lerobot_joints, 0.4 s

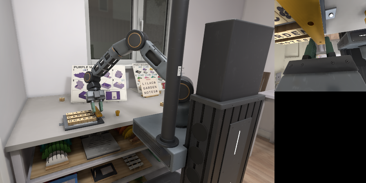R joints -43 40 94 23 73 31, 322 340 804, -54 0 -84, 0 -100 0, 29. Torso joints 388. Base. Camera -454 525 1119, 85 -47 -26, -48 -88 3
{"j1.pos": -43.0, "j2.pos": 40.0, "j3.pos": 93.7, "j4.pos": 22.8, "j5.pos": 72.7, "j6.pos": 31.1, "grip.pos": 30, "t1.pos": 388.2, "forward.pos": 0.0, "left.pos": 0.0, "turn_left.pos": 0.0}

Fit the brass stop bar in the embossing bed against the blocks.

{"j1.pos": -42.8, "j2.pos": 40.7, "j3.pos": 93.4, "j4.pos": 22.5, "j5.pos": 72.4, "j6.pos": 30.5, "grip.pos": 22, "t1.pos": 388.3, "forward.pos": 0.0, "left.pos": 0.0, "turn_left.pos": 0.0}
